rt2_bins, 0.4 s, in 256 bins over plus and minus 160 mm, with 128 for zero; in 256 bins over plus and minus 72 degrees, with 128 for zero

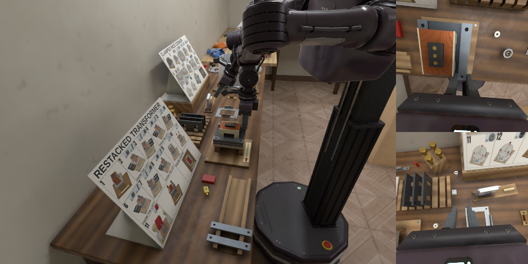R 442 -258 143, 48 -13 -87, -27 -96 0, 22. L 344 2 119, 0 1 -100, -28 -96 -1, 19. Base. Camera 514 775 629, 3 -82 -57, -100 0 -6

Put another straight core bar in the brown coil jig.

0 128 128 128 128 128 128 205 130 131 124 128 128 128 254 128 128 128
